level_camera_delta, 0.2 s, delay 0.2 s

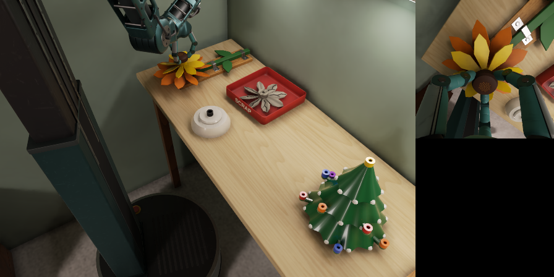R -139 692 1065, 0 100 0, 72 0 -69, 41, tips 0 -28 152, 24 14 151, -27 15 152. Base. Camera 805, -4 73 68, 100 6 0

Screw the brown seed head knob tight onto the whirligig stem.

R500499498500517500485t500520492i475487487m529487486 B500500500
